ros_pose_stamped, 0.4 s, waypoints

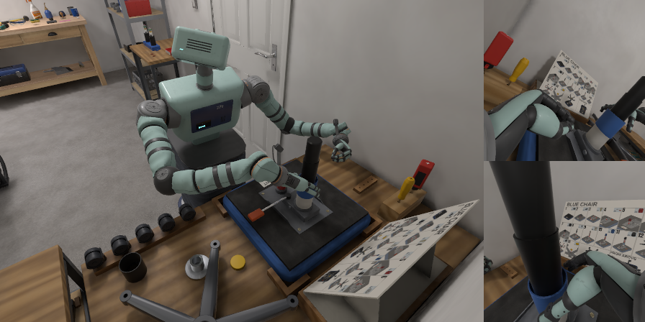R 602 132 226, -28 66 -70, 94 32 -7, 81, tips 13 -9 104, 18 86 105, 3 88 106. L 515 360 187, 16 -98 -9, -99 -17 0, 0, tips 12 -34 104, 18 -42 105, 4 -41 105. Base. Camera 1040 -335 839, -68 36 -64, 49 87 -3
right_pose: {position: {x: 0.6015, y: 0.1323, z: 0.2259}, orientation: {x: -0.546, y: -0.741, z: -0.201, w: 0.334}}
right_gripper: {position: 0.0806}
right_thumb: {thumb_x: 0.0126, thumb_y: -0.0091, thumb_z: 0.1037}
right_index: {index_x: 0.0181, index_y: 0.0858, index_z: 0.1054}
right_middle: {middle_x: 0.0033, middle_y: 0.0879, middle_z: 0.1056}
left_pose: {position: {x: 0.5147, y: 0.3604, z: 0.1869}, orientation: {x: 0.563, y: -0.476, z: 0.516, w: 0.437}}
left_gripper: {position: 0.0000}
left_thumb: {thumb_x: 0.0120, thumb_y: -0.0344, thumb_z: 0.1037}
left_index: {index_x: 0.0180, index_y: -0.0419, index_z: 0.1050}
left_middle: {middle_x: 0.0039, middle_y: -0.0412, middle_z: 0.1047}
base: {forward: 0.0000, left: 0.0000, turn_left: 0.000}

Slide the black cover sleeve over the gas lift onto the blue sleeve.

right_pose: {position: {x: 0.6022, y: 0.0593, z: 0.2383}, orientation: {x: -0.546, y: -0.741, z: -0.202, w: 0.336}}
right_gripper: {position: 0.0802}
right_thumb: {thumb_x: 0.0126, thumb_y: -0.0086, thumb_z: 0.1044}
right_index: {index_x: 0.0181, index_y: 0.0878, index_z: 0.1054}
right_middle: {middle_x: 0.0033, middle_y: 0.0882, middle_z: 0.1055}
left_pose: {position: {x: 0.5147, y: 0.3604, z: 0.1869}, orientation: {x: 0.563, y: -0.474, z: 0.515, w: 0.439}}
left_thumb: {thumb_x: 0.0128, thumb_y: -0.0369, thumb_z: 0.1032}
left_index: {index_x: 0.0173, index_y: -0.0397, index_z: 0.1041}
left_middle: {middle_x: 0.0033, middle_y: -0.0402, middle_z: 0.1049}
base: {forward: -0.0005, left: 0.0001, turn_left: 0.000}
